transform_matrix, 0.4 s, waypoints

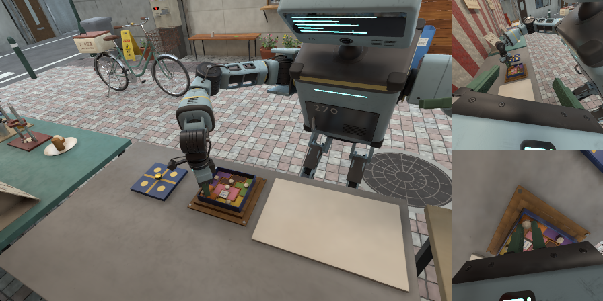R 620 -282 54, 0 1 -100, -58 -81 -1, 17. L 338 225 347, 11 -97 -23, -90 0 -43, 110. Camera 1006 155 651, -61 -51 -61, -57 81 -11
right matrix: 0.812 -0.583 0.005 0.620 -0.583 -0.812 0.010 -0.282 -0.002 -0.011 -1.000 0.054; gripper: 0.017
left matrix: -0.416 -0.903 0.109 0.338 -0.253 0.000 -0.967 0.225 0.873 -0.430 -0.229 0.347; gripper: 0.110

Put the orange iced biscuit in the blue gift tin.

right matrix: 0.813 -0.582 0.005 0.621 -0.582 -0.813 0.009 -0.282 -0.001 -0.010 -1.000 0.044; gripper: 0.013
